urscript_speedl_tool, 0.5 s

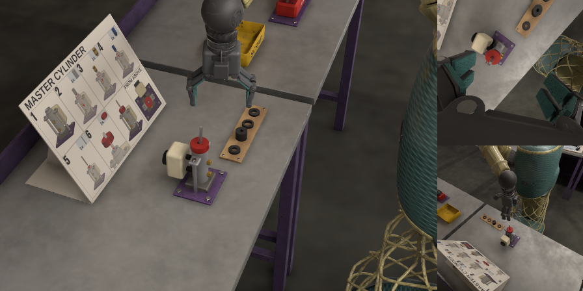R 5 968 1224, -1 100 -1, 100 1 -4, 112. Base. Camera 1227, 0 67 74, 100 0 0

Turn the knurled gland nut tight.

speedl(in_tool([0.004, 0.014, -0.016, 0.00, 0.00, -0.03]), a=5)
rq_move(0)
set_base([0.000, 0.000, 0.000])
